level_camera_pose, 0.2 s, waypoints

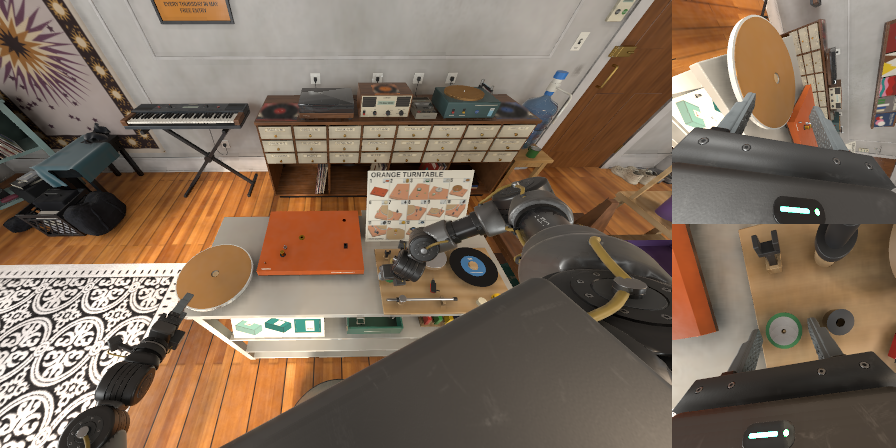R 203 756 403, -2 94 34, 100 0 7, 64. L -449 663 251, -1 38 93, 49 -80 33, 76. Base. Head -24 49. Camera 790, 0 75 66, 100 0 0
R551689351498594534600500507064 L388666313499538593549420533076 B500500500 E500500

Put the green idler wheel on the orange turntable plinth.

R551690351497594535600500507064
